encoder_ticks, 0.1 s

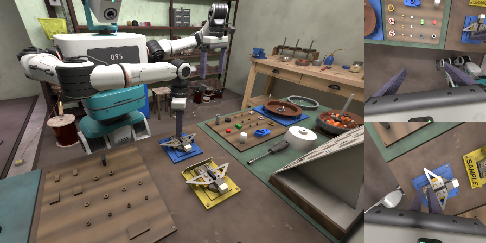R joints 93 -6 -93 79 -87 87 -138, 401 109 40, 0 0 -100, 69 -73 0, 16. L joints 146 83 -113 116 -69 115 -143, 316 401 219, 0 0 -100, 0 -100 0, 128. Torso joints 334. Base. Camera 832 -282 444, -62 59 -52, 68 74 2
3103,1980,991,2951,1059,3039,475,16,3704,2987,760,3367,1266,3361,418,128,334,0,0,2048

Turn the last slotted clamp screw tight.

3103,1979,991,2951,1060,3040,463,0,3704,2987,760,3367,1266,3361,418,128,334,0,0,2048
